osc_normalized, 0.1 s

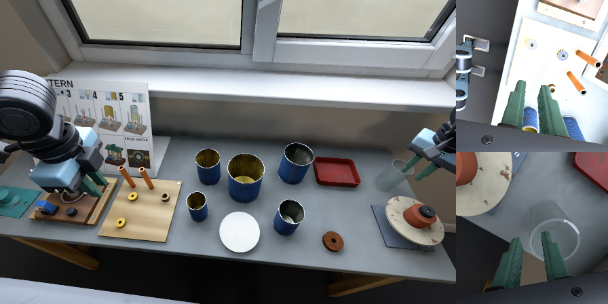R 584 -476 100, 1 0 -100, 68 73 1, 24. L 391 304 206, 0 1 -100, 100 7 0, 17. Base. Head 6 50. Camera 199 8 582, 64 7 -77, 11 -99 0

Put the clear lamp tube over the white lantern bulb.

[-0.001, -0.001, -0.011, 0.000, 0.000, 0.000, 0.56, 0.000, 0.000, 0.000, 0.000, 0.000, 0.000, 0.70, 0.000, 0.000, 0.000, 0.000, 0.000]
